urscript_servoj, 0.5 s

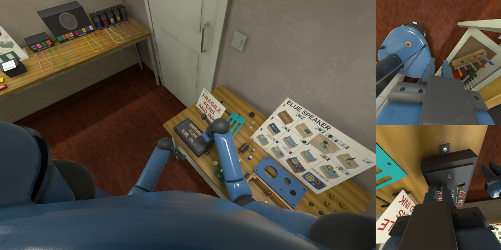R joints -23 4 103 8 -92 154, 473 -17 830, 20 23 -95, -77 64 0, 20. L joints -10 -11 98 0 -86 79, 356 167 697, 0 0 -100, 93 -36 0, 20. Torso joints 677. Base. Camera 97 12 1586, 50 9 -86, 17 -98 0
servoj([-0.3989, 0.0754, 1.8040, 0.1369, -1.5987, 2.6860]) # right
rq_move(200) # right
servoj([-0.1781, -0.1988, 1.7065, -0.0030, -1.5044, 1.3856]) # left
rq_move(200) # left
set_torso([0.677])
set_base([0.000, 0.000, 0.0000])

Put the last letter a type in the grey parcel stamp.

servoj([-0.3616, -0.0397, 2.0388, 0.1039, -1.7736, 2.7198]) # right
